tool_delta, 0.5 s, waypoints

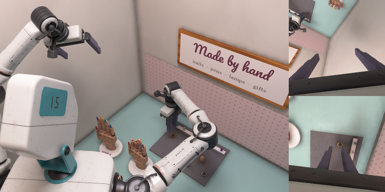R 81 1030 868, 0 100 -1, 67 1 75, 33. L -280 551 862, 15 82 55, -99 15 4, 128. Base. Camera 1930, -4 68 73, 100 6 0

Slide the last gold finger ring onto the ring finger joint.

R501515514499501500500 L500500500 B500500500
